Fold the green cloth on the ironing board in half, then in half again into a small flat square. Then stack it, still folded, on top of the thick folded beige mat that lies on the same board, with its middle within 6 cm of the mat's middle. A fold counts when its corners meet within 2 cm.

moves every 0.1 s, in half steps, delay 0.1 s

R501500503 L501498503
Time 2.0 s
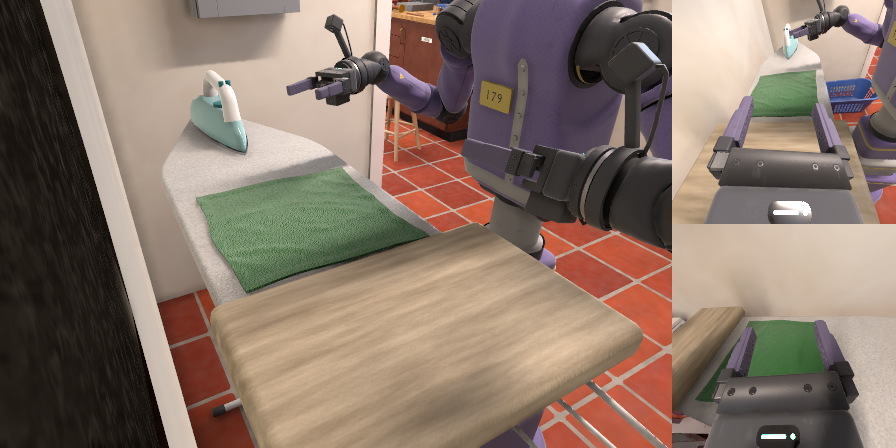C531 R483549447429507430430510571068e562571502 L538540358443507582579532553068e604564349

L501500503501500498500
L496504507503502492500
L484508516504502482500e480500497
L470512526505504472500e467502497
L459518535507504460500e458498494
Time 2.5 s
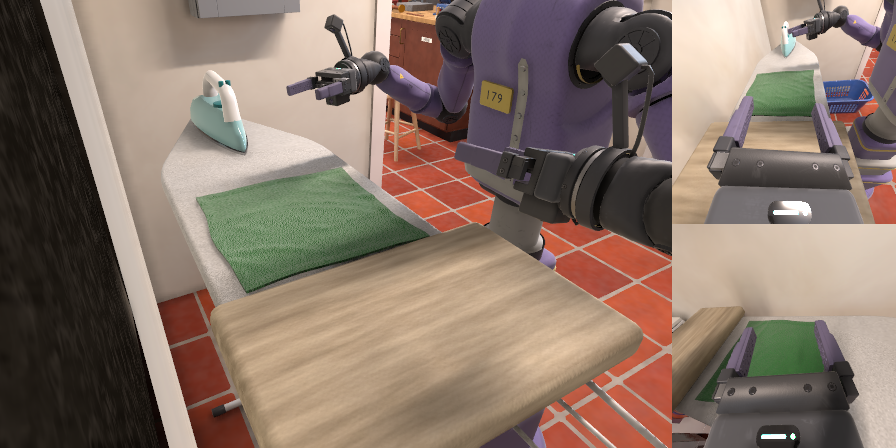C531 R483549447429507430430510571068e562571502 L536542359444509582581525553068e603564349

R502498501 L451524545507504448500e450494492
L446526554503502440500e441488493
L442526561497496434500e433482492
L442528565490490429500e429476493
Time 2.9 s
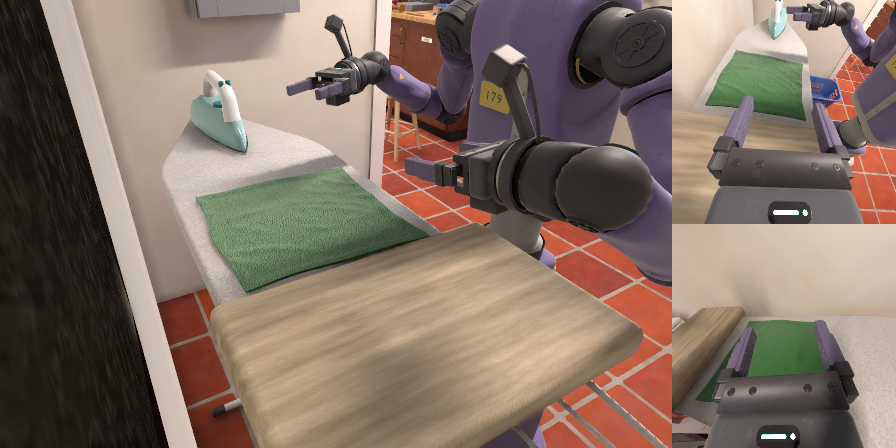C531 R483549447429507430430510571068e562571502 L525547369453525585586491550068e592563348

L442532565482482427500
L444532561474472428500
L449530552467460436500e427448499
L453528539459450446500e435438499
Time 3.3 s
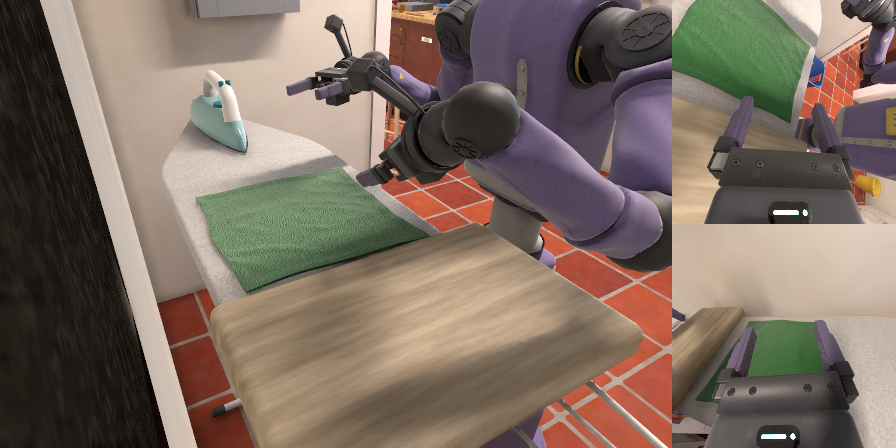C531 R483549447429507430430510571068e562571502 L512554383466558575564455563068e575556347

L455524521455442459500e438434502
L458518505454436474500e446432505
L460510493455434489500e453432507
L462502481458436501500e460436512
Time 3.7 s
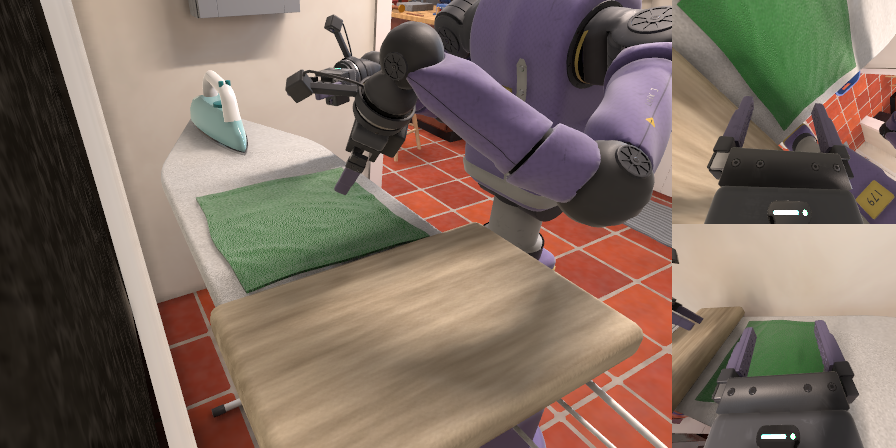C531 R483550447429507430430510571068e563571502 L501560388467587537516467593068e562542347

L465494471463440511500e468438513
L471486467469448517500e478442509
L477482469474458521500e484452509
L482482473481468519500e489464509
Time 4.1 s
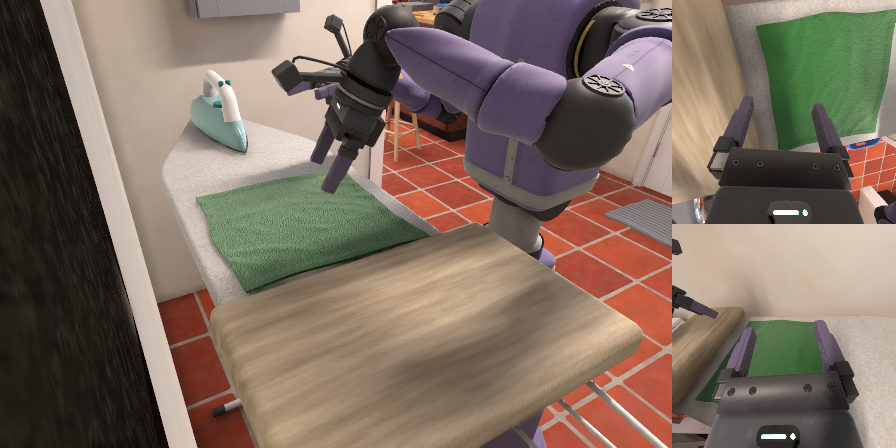C531 R483549447429507430430510571068e562571502 L493560384457590498478491597068e555529349

L490484480487478515500e490474509
L496490488492488510500e497486503
hold
hold
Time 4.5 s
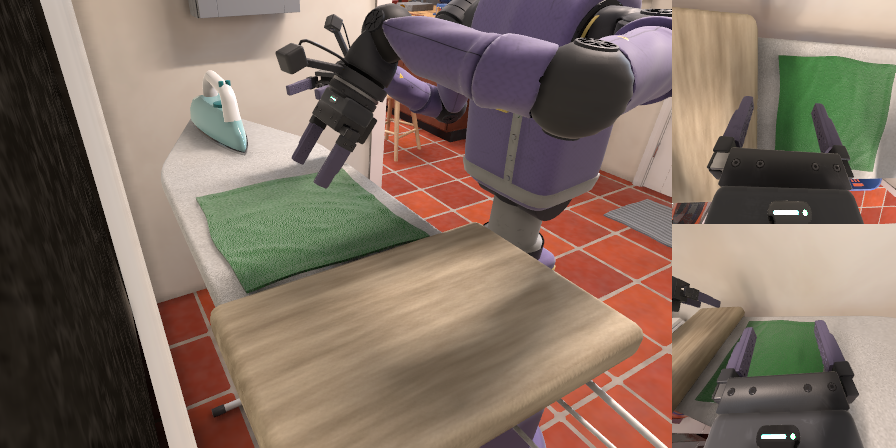C531 R483549447429507430430510571068e563571502 L489556379449583476458500591068e553523351

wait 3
L504498499
L506498500
hold
L504498499
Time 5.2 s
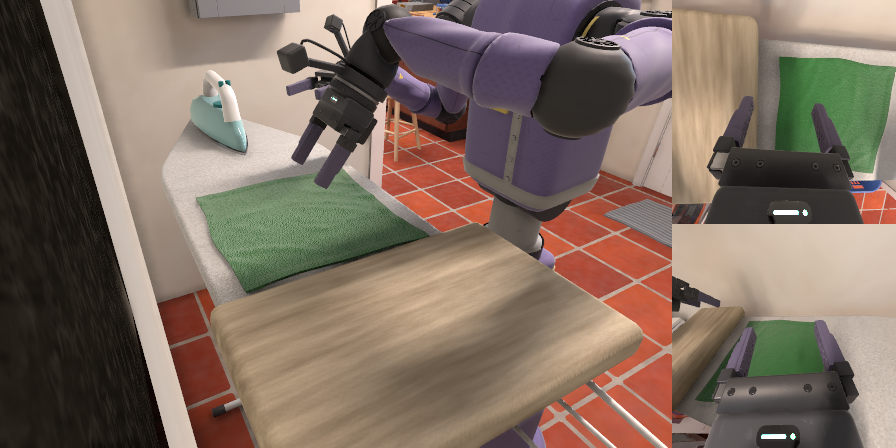C531 R483549447429507430430510571068e562571502 L490556379448582476457500590068e554523351

hold
hold
R484514492510504491464 L496510499500500500464
R465530486517506480500 L490522499
R453538482521508475500 L486528497
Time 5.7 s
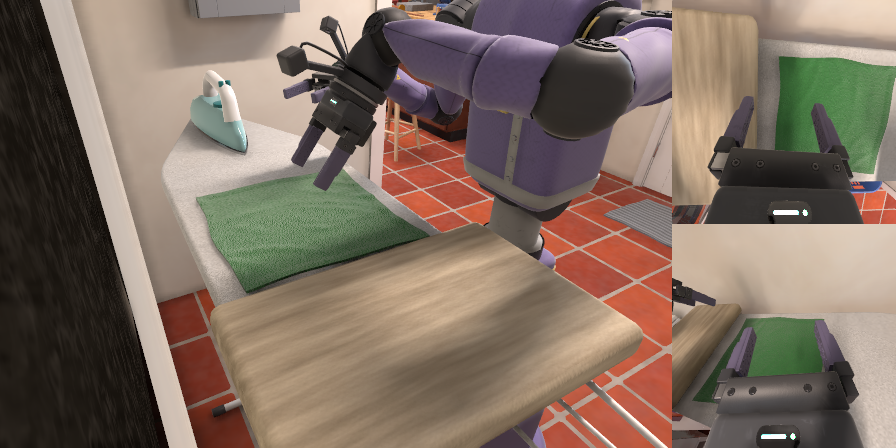C531 R480552446429514431432510573068e560572501 L489558379448582476457500590060e553523351

R453540482523510474500 L488530498
R453538482524512472500 L488530498
R455538483524510472500 L489530496
R455540483526510473500 L488528498
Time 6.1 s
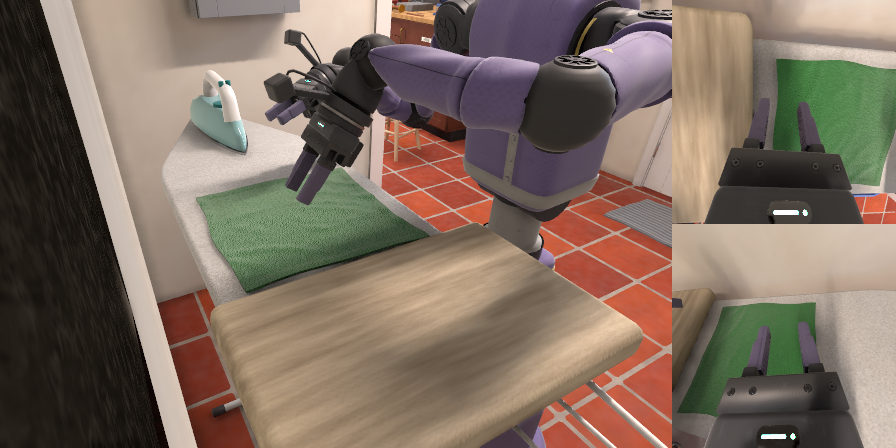C531 R469561442430539441439511579032e544572498 L485565378448582476457500590032e552527352

R455538483526510473500 L488528498
R454538485524510472500 L488530498
R454538485523512474500 L488530498
R457536483525510475500 L488528498
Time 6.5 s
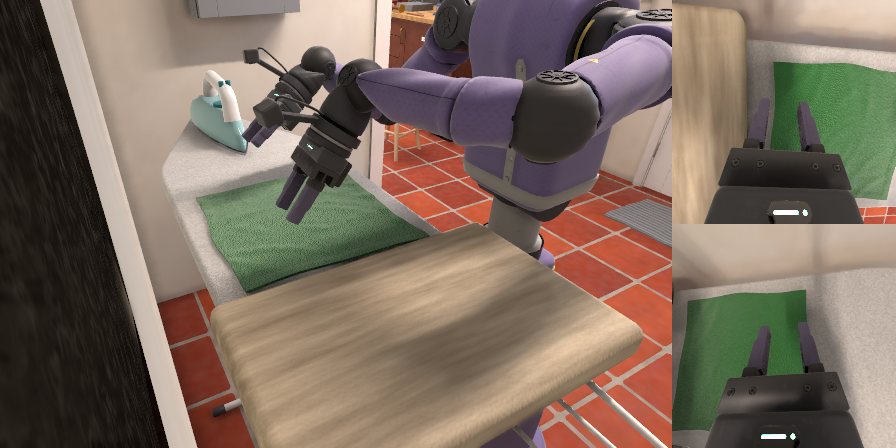C531 R458570438436563455447507585032e527568492 L481572378448582476457500590032e551530354

R457536483524510472500 L488528498
R461532485521510475500 L490528499
R469526485520508479500 L492522499
R485514493512504489500 L498512499
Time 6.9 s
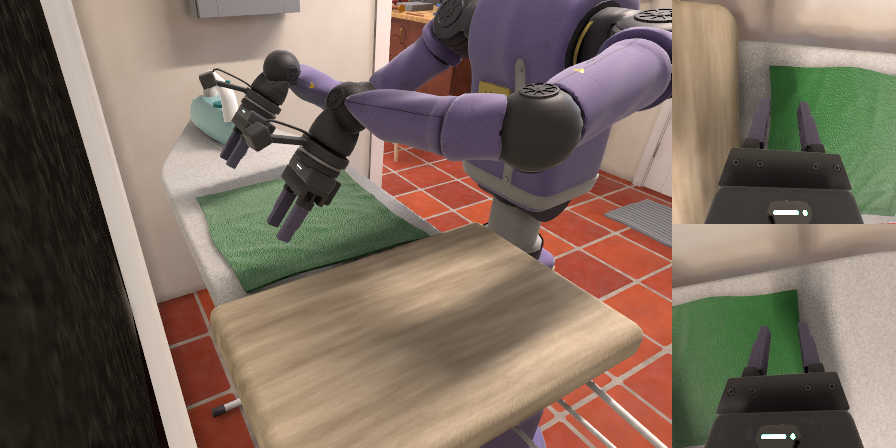C531 R448578434447580472455502589032e515563481 L478578378448582476457500590032e549534357

R499502497
R504498499500500500500
hold
R501500498 L501500496
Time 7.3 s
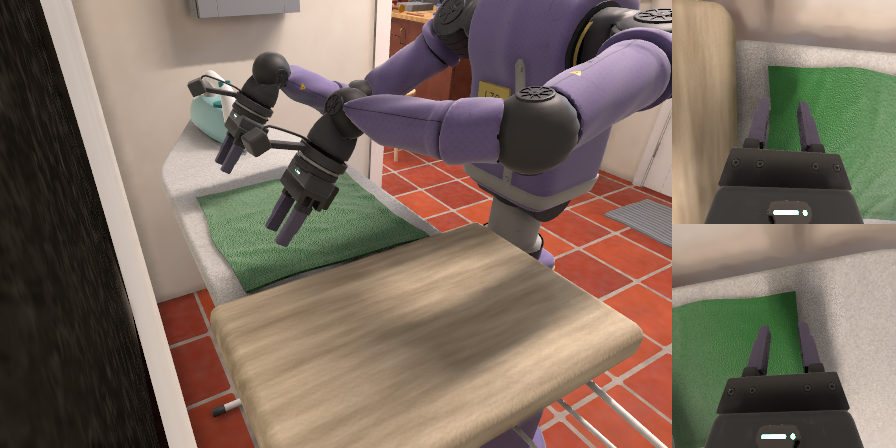C531 R447579434450583475455500590032e512561478 L478579378448582476457500590032e549535357

R488512492 L489512490500498500500
R475526485500498500500 L475526481
R468534481 L466534476500498500500
R467536480 L467536474
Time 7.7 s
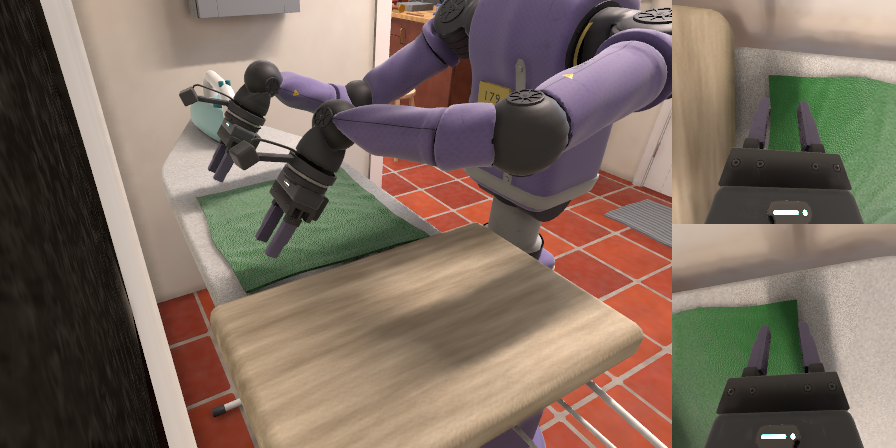C531 R442584432451583474455500589032e511561475 L473584375449582475456500590032e548536360

R477532486501498503500 L479532482
R490526492e492490487 L491528490
R501524498 L499524496499498502500
R504524501 L504524499
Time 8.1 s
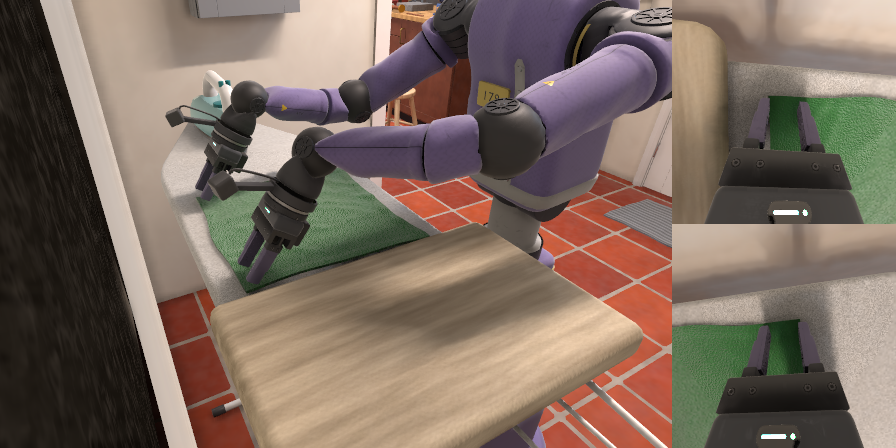C531 R437591429450583475454499589032e509559471 L468591371449582475456500590032e545539365

R504516499 L504514499
hold
hold
hold
R506502496501500498490 L503502503500500500490
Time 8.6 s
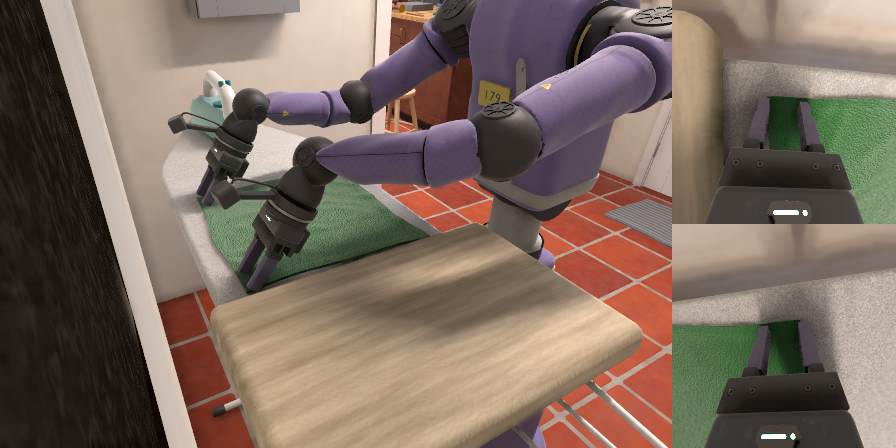C531 R437593429450582474454500589032e510560470 L468593371448582474455500589032e545541367

R507502492501500498490 L502502507500500500490
R510502491500500500490 L501502509500502500490
R510502491 L499502508501500498490
R509502492501500498490 L499502508501500498490
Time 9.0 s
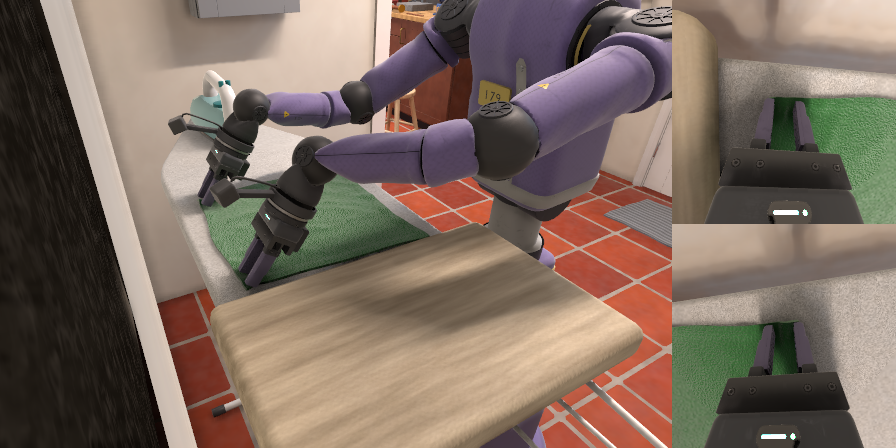C531 R438593428450582474454500589022e510560470 L467593373448582474456500590017e544541368

R510502491501500498490 L502502507500500500492
R506502494500500500494 L503502505500500500494
R506502496500500500494
hold
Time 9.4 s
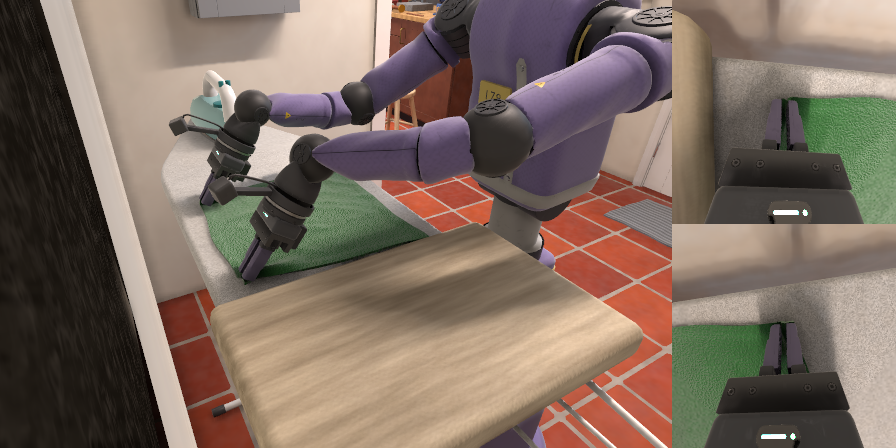C531 R439593427450582474454500589005e510560469 L467593374449582474455500589006e544541369

L504502501
R507498498 L506498502
R512476502501498498490 L511476504
R521450507 L521450507500500500490
R530430512501500496500 L530430510501500498500
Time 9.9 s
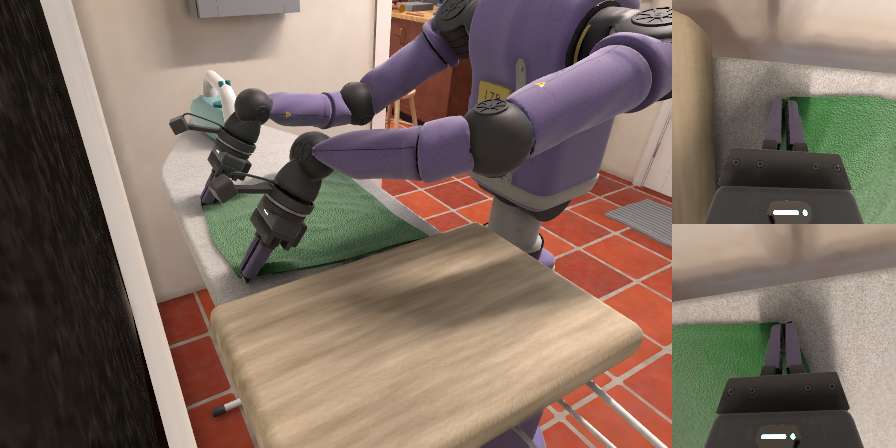C531 R439593427450583474454500589004e510560470 L467593374449582474455500589006e544540368

R537422515 L539422515
R548424520501500496500 L548424520503500497500
R559428526504500493500 L559428524
R569434532505502491500e495476539 L571434528502498494500
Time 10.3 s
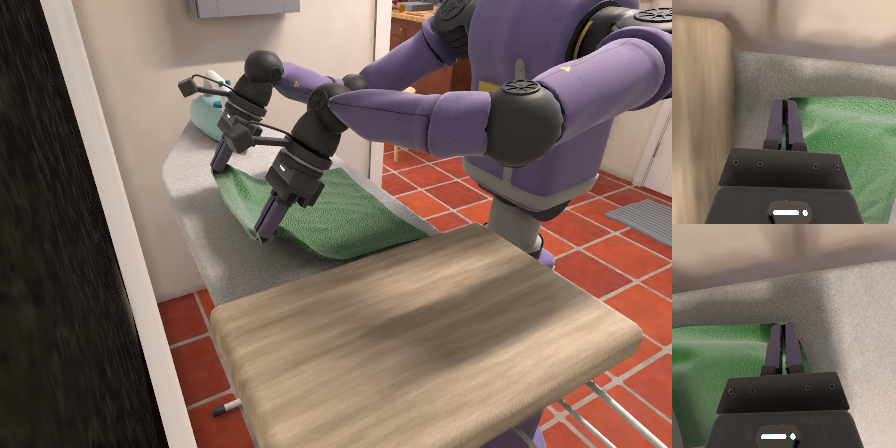C531 R445578429452584475454500589004e509558477 L473578377449582475455500590004e547533360

R577442534503502491500e498464556 L580444533502498494500e513466475
R586462539503500491500e507462568 L587462538502500494500
R591486543506500489500e518464573 L590484539503500492500
R589516543506500489500e529472571 L589516536503498492500
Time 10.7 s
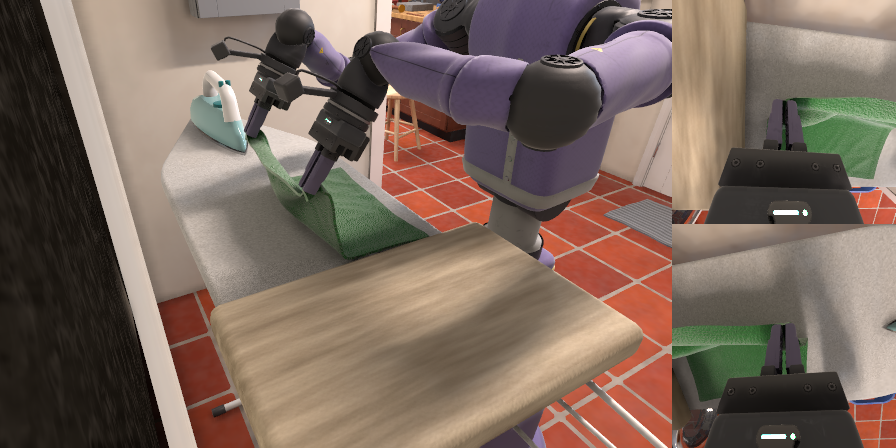C531 R463564438456587478455500589004e510551489 L491564385452584476455500589004e551526354

R584542539506502489500e539482566 L585542535503498492500
R577556534504502489500e544486557 L576556532503498492500
R568558529503500491500 L567560527
R553552524 L554552520503500497500
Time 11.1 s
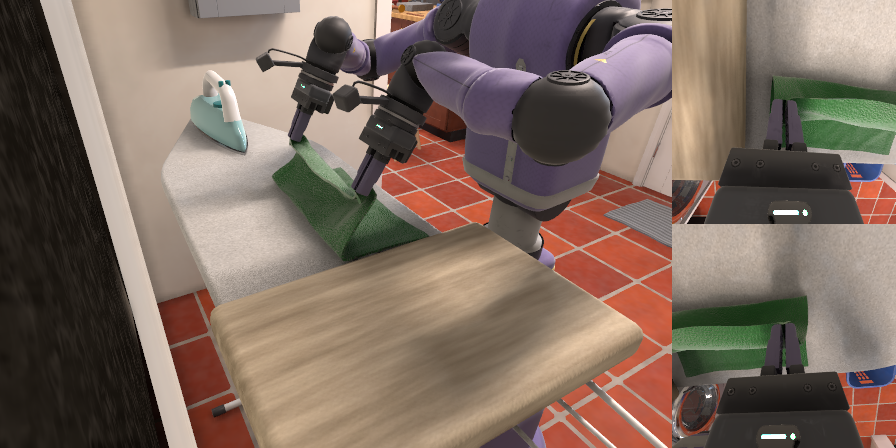C531 R480572446462590481455500590004e518546505 L508572393456587477454500589004e552531353

R540544518504500495500 L541544516503500497500
R531542515 L532542513
R525542513 L526542511501500498500
R524542510501500498500 L523542508
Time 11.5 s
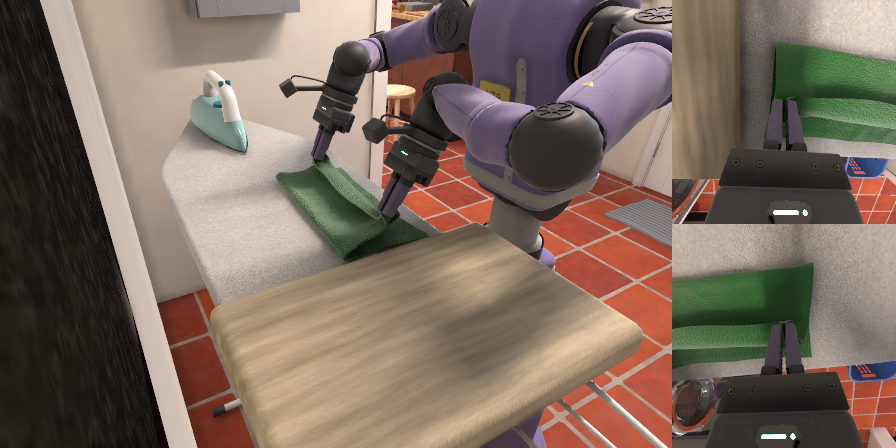C531 R489583450465592483455500589004e525543511 L517583397457588478454500589004e553538354

R522536510 L519538506501500498500
R515520507501500498500 L513522504
R506506502
hold
